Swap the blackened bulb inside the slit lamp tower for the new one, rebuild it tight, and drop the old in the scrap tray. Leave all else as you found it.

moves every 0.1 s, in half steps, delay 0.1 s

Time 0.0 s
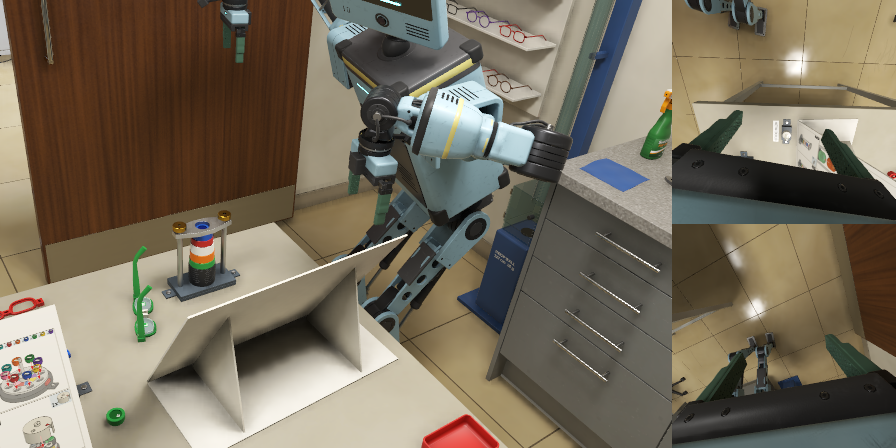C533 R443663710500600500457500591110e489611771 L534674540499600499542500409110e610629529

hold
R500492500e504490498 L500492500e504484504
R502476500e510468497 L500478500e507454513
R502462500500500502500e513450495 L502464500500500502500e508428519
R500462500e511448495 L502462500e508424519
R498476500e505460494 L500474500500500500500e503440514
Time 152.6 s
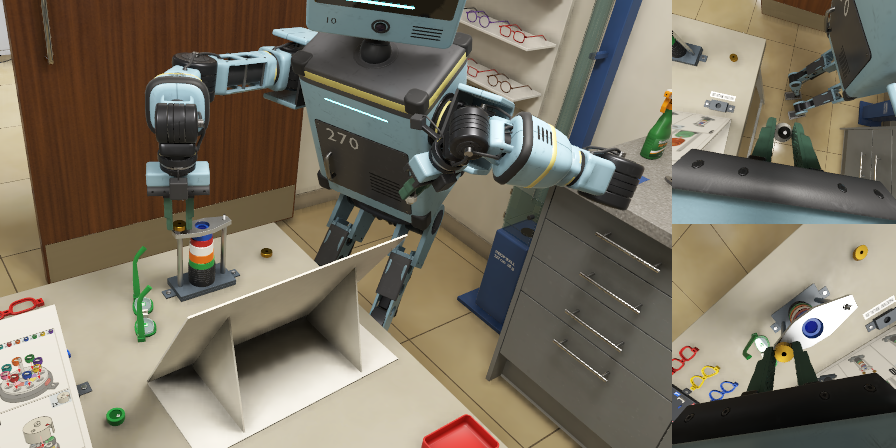C533 R445683516500600500599500513024e438637593 L555663539469585543581500559023e646637526

R500502500502618500500
R500502500502618502500
R500502500502618502500
R500502500502618502500
R500502500502616502500
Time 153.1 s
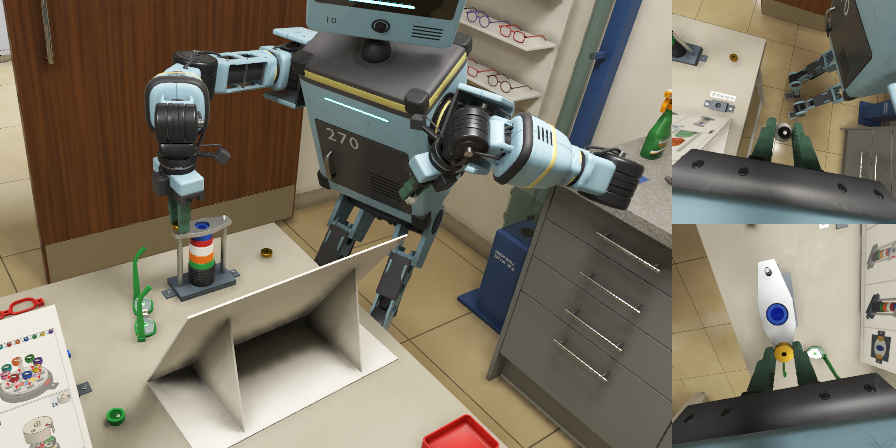C533 R446683516500600499556499417024e438636593 L555664539469585543581500559023e646637526

R500502500504618500500
R500502500504616500500
R500502500504618502500
R500502500504618502500
R500502500502616500500
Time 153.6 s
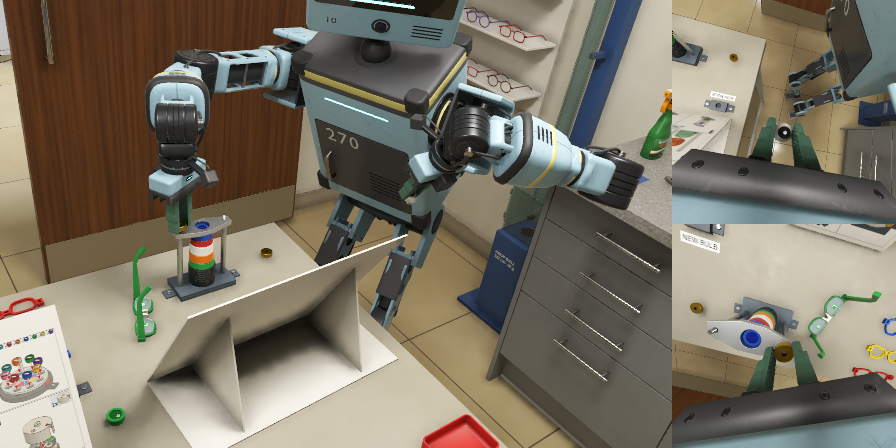C533 R446683516500600499450499413024e438636593 L555664539469585543581500559023e646637526

R500502500502610500500
R500502500502568500500
R500502500502524500500
hold
hold
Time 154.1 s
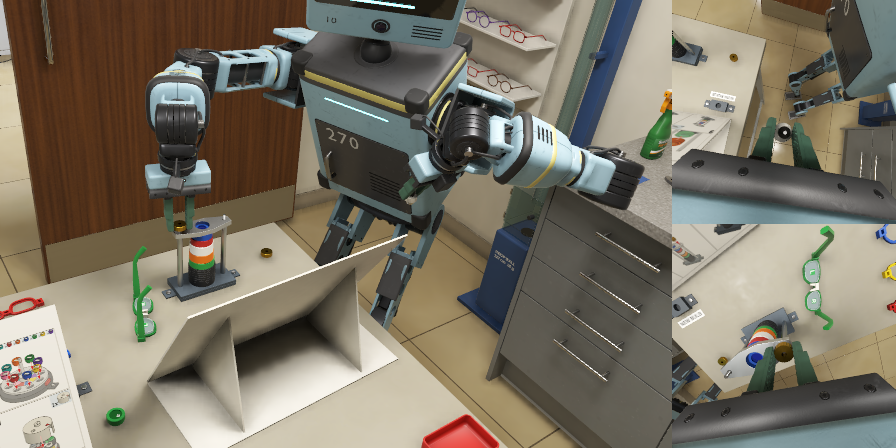C533 R445683516500600500408500460024e438635593 L555664539469585543581500559023e646637526

R500500500500452498515
R500498502500404498500
R500498502500386498500
R500498500498386498500
R500500500498388500500
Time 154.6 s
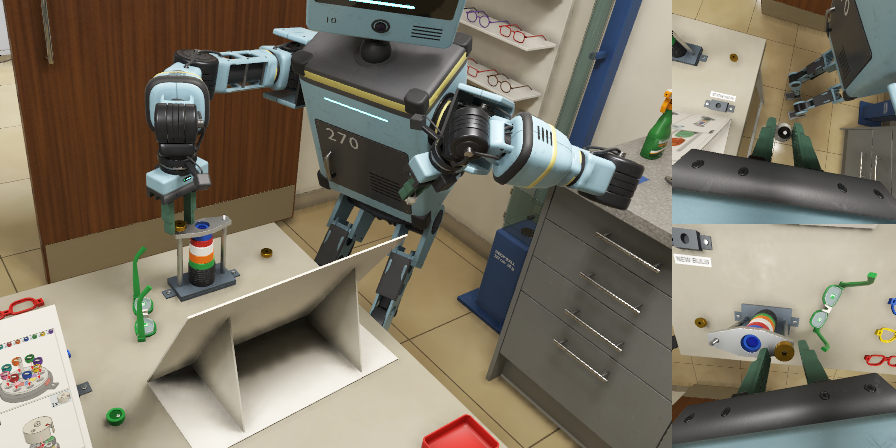C533 R445683516500600500453500412039e438635593 L555664539469585543581500559023e646637526

R498500500498388500500
R500500500500388498500
R500500500500388498500
R500500500498388500500
R500500500498388500500
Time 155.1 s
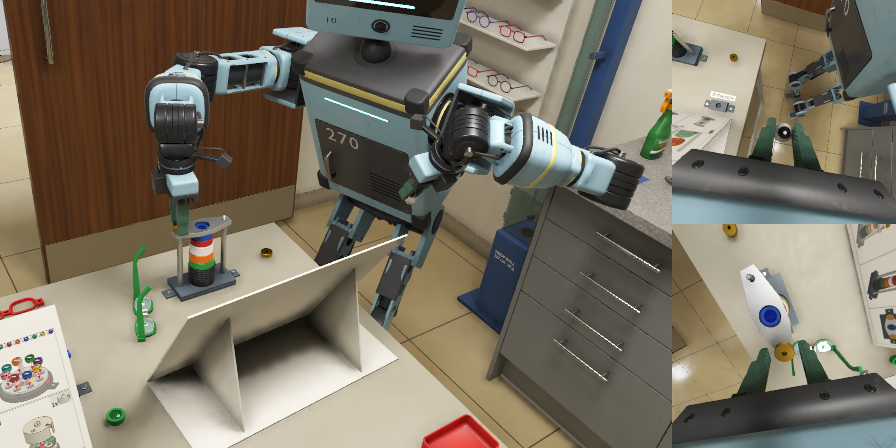C533 R445683516500600500563500422039e438637593 L555664539469585543581500559023e646637526

R500500500498386498500
R500500500500386498500
R500500500500386500500
R500500500498388498500
R500500500498388498500
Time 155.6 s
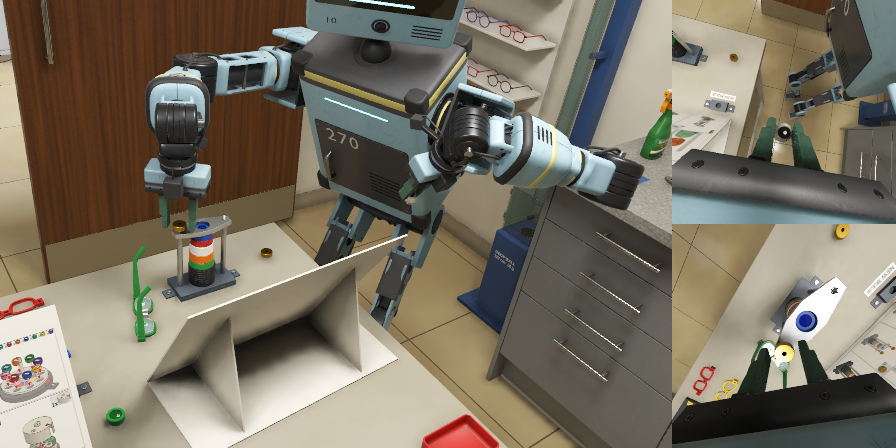C533 R446683516500600500600500507039e438637593 L555664539469585543581500559023e646637526

R498500500498386500500
R500500498498386500500
R500500500500388498500
R500500500500388498500
R500500500498388498500
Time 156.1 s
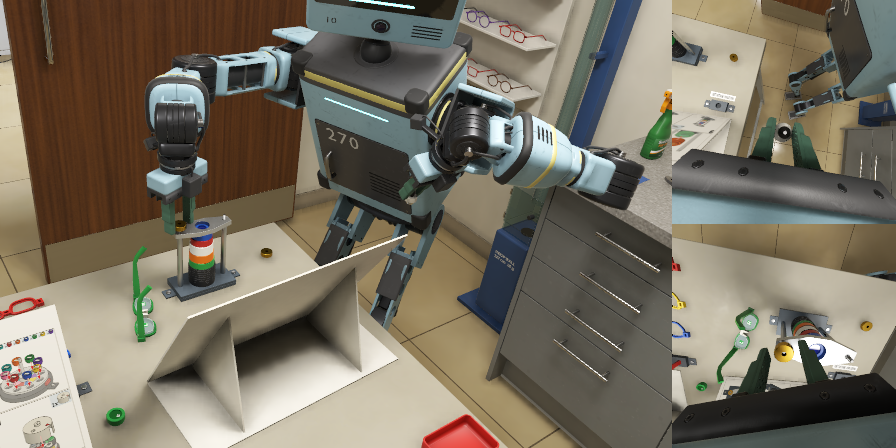C533 R445683516500600500542500591039e438638593 L555664539469585543581500559023e646637526

R500500500498388498500
R500500500500388500500
R500500500500386500500
R500500500498388498500
R500500500498394498472
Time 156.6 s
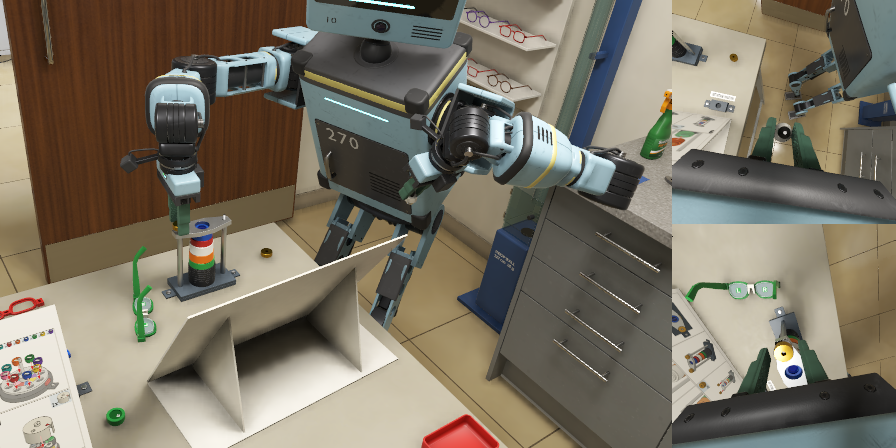C533 R445683516500600500440500580039e438638593 L555664539469585543581500559023e646637526

R500500500500464500500
R500500500502554502500
R498502500502602502500
R500500500502612502500e502492500
R500500500502612502500
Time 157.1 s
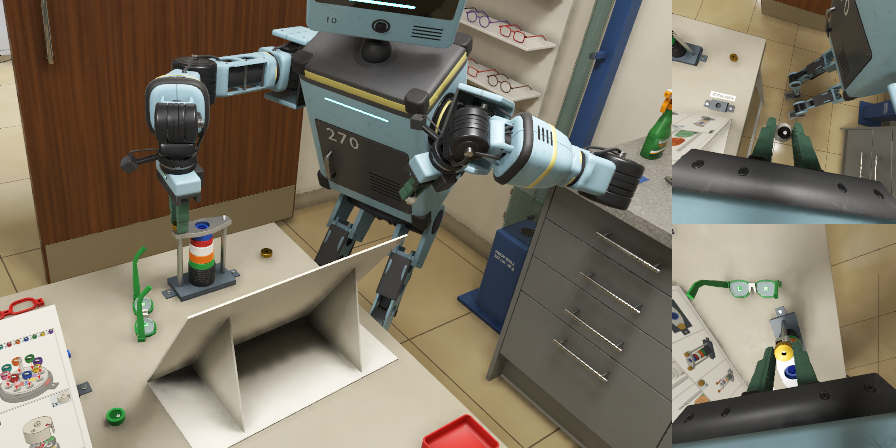C533 R445683516500600500456500590024e438639593 L555664539469585543581500559023e646637526

R500500500502612502500
R498500502502612502500
R498500502502614502500
R500500500502614502500
R500500500502614500500
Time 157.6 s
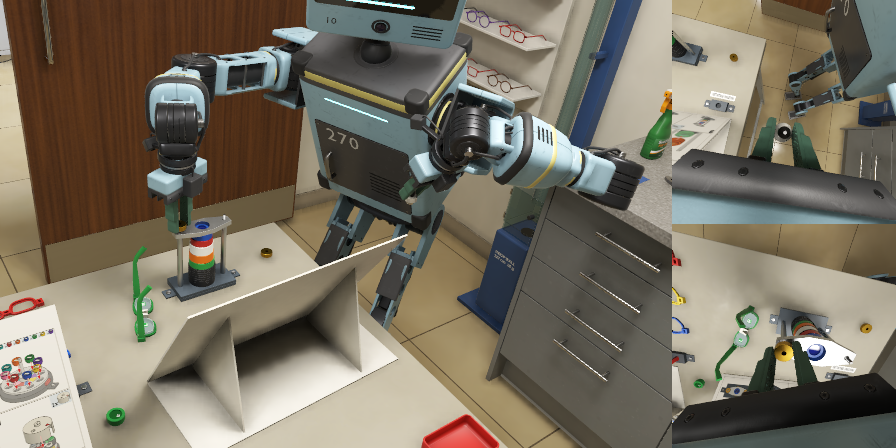C533 R445683516500600499557501582024e437638593 L555664539469585543581500559023e646637526

R500500500502614500500
R500500502502612500500
R500500502502612500500
R500500502502614500500
R500502500502614500500
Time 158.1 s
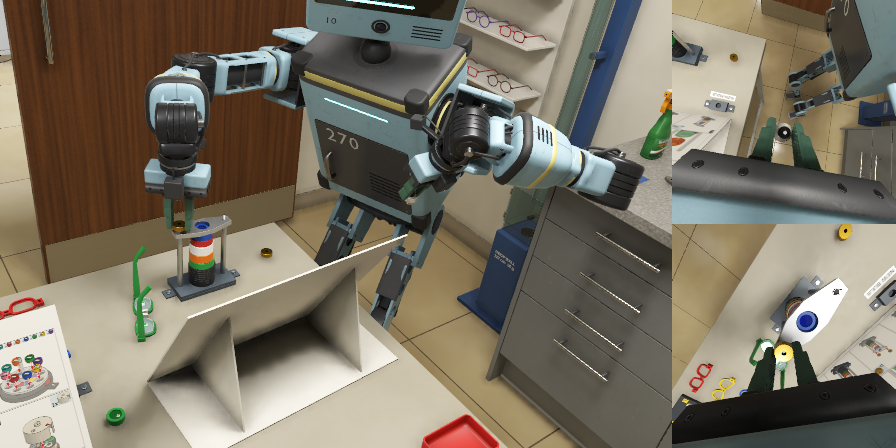C533 R445683516500600499598500479024e437637593 L555664539469585543581500559023e646637526

R500502500502614500500
R500502500502612500500
R500502502504612500500
R500500502504614502500
R500500502502614502500
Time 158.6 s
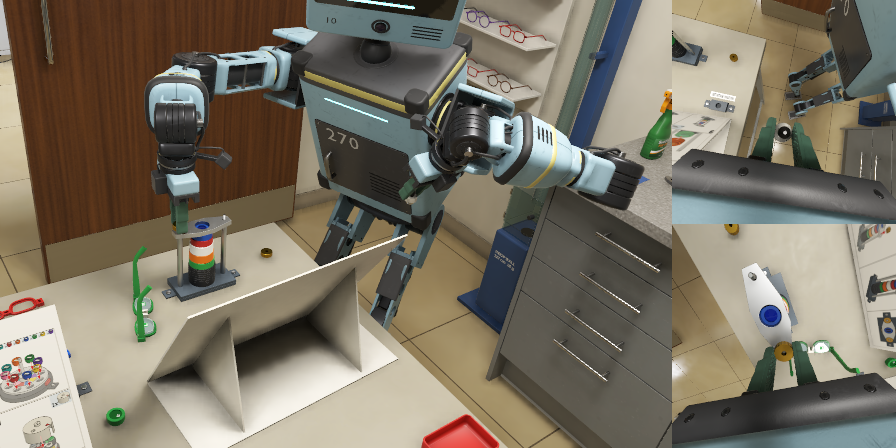C533 R445683516501600499539499408024e437637593 L555664539469585543581500559023e646637526

R500500500502614502500e502492502
R500502500504614500500
R500502500502614500500
R500500502502612502500
R500500502504614500500
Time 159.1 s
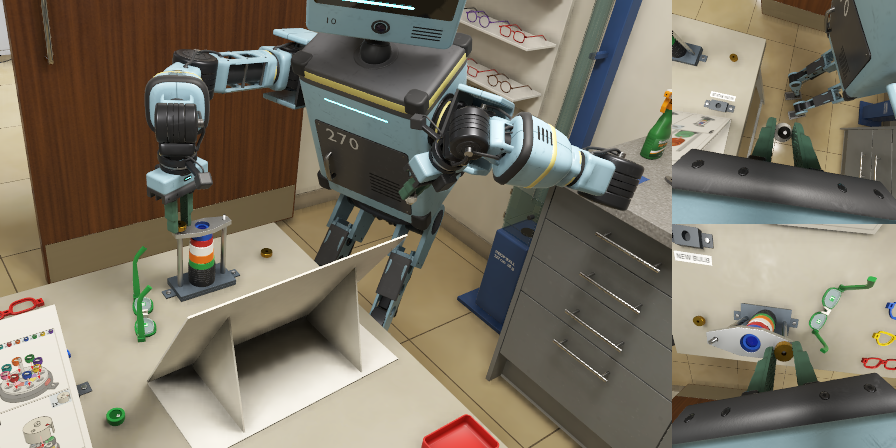C533 R445683516500600499430499429024e437635594 L555664539469585543581500559023e646637526

R500500500502584500500
R500500500502536500500
hold
hold
R500500500500452500516
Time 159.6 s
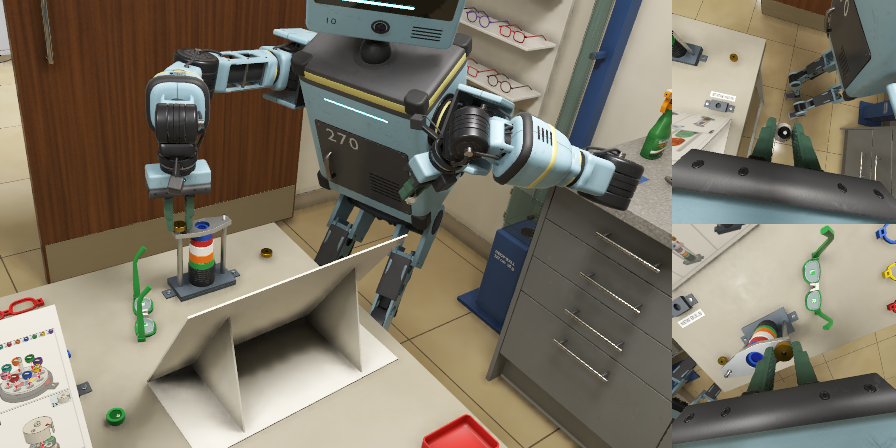C533 R445683516500600500408500460024e438635593 L555664539469585543581500559023e646637526

R500500500500406498500
R500500502500390498500
R500502500500388498500
R500502500498386500500
R500500500498388500500
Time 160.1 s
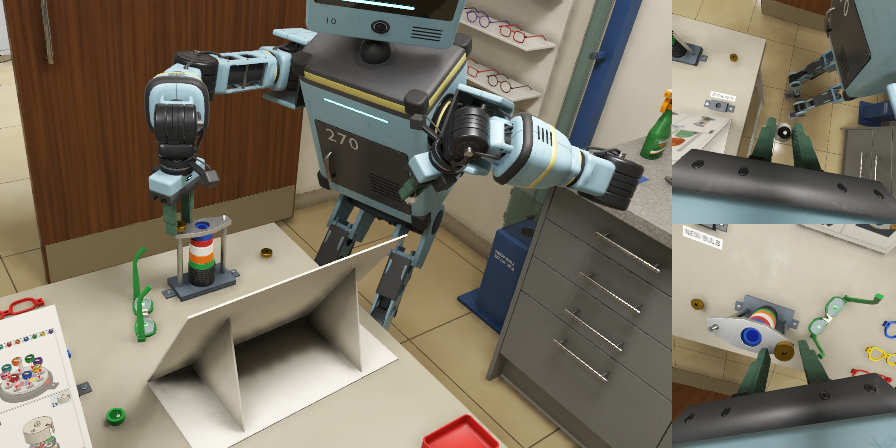C533 R445683516500600500472500404040e438636593 L555664539469585543581500559023e646637526

R500498500498386498500
R500500500500386498500
R500500500498388500500
R500500500498388500500
R498500500500386498500
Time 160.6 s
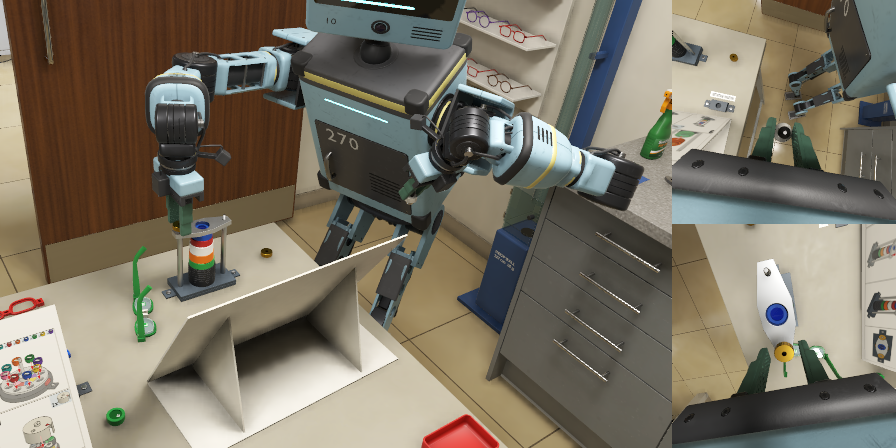C533 R445683516500600500571500429040e438637593 L555664539469585543581500559023e646637526

R500500500500386498500
R500500500498386498500
R500500500498388500500
R500500500498388500500
R500500500498386498500
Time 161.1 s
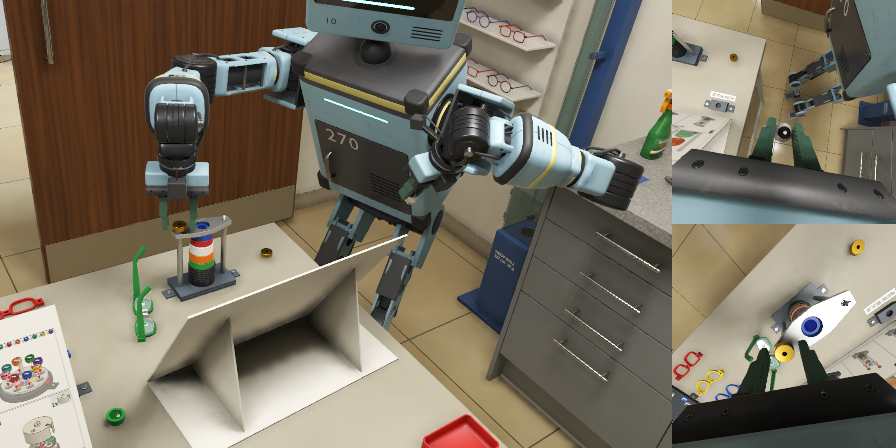C533 R445683516500600500596500528040e438638593 L555664539469585543581500559023e646637526

R500500500500388498500
R500500500500388500500
R500500500498386500500
R500500500498386498500e498494504
R500500500500388498500
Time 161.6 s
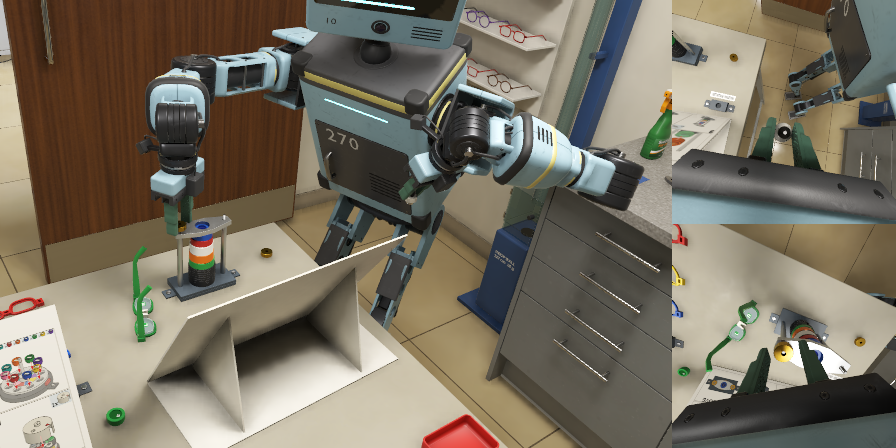C533 R445683516500600500521500598040e437638593 L555664539469585543581500559023e646637526

R500500500500388498500
R500502500500386498500
R500500500498388500500
R500500500498392500472
R500500500500462500500
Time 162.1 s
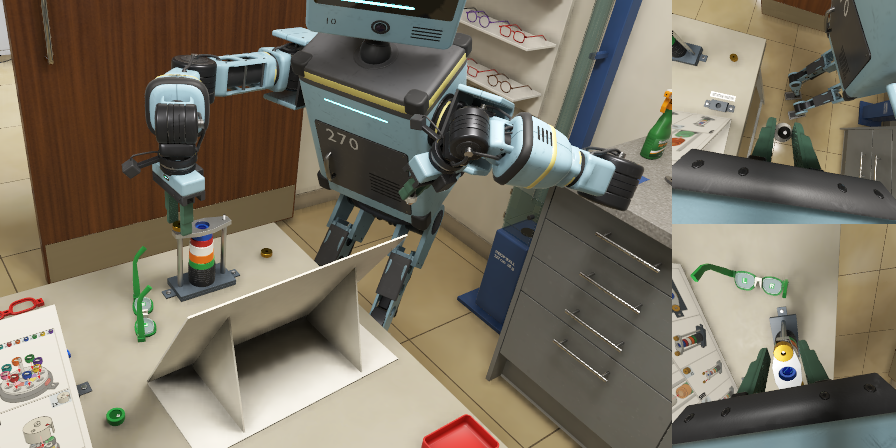C533 R445683516500600500425500566039e437638593 L555664539469585543581500559023e646637526

R500500498502554500500
R498500500502602500500
R498500500500612502500
R498500500502614502500
R498500500502614502500
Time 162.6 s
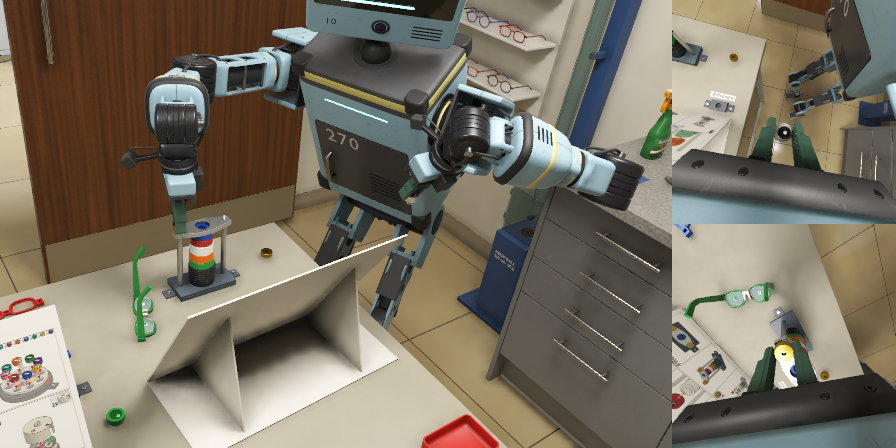C533 R446683516500600499476501597024e437638593 L555664539469585543581500559023e646637526

R498500500502612502500
R498500502502612502500
R498500502502614502500
R498500502504614502500
R498500502504612500500
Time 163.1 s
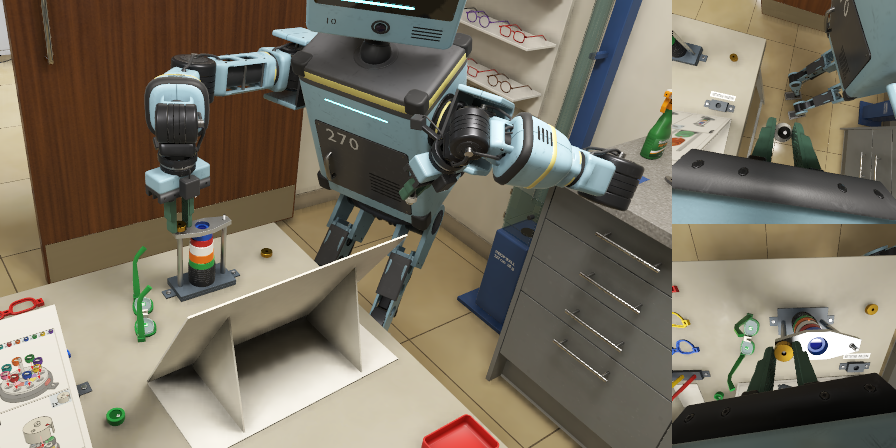C533 R446683516500600499574501568024e437638593 L555664539469585543581500559023e646637526

R500500502502612500500
R500500502502614500500
R500500502502612500500
R500500502502612500500
R500500502504612500500
